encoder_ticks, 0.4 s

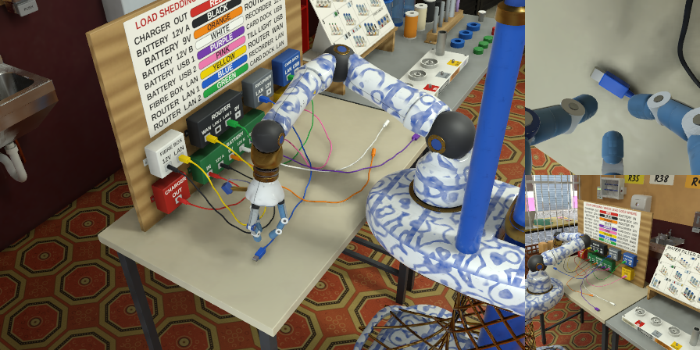R joints 13 73 87 112 104 -68 4, 369 342 67, -3 23 -97, 6 -97 -23, 28, tips 0 -22 147, 19 11 147, -19 11 147. Torso joints 556. Base. Camera -273 1089 975, 52 -61 -60, -80 -60 -8
2201,2883,3043,3327,3234,1275,2092,28,0,-22,147,19,11,147,-19,11,147,556,0,0,2048

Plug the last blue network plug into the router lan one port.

2200,2885,3039,3328,3230,1279,2094,15,0,-13,144,9,5,142,-8,4,142,556,0,0,2048
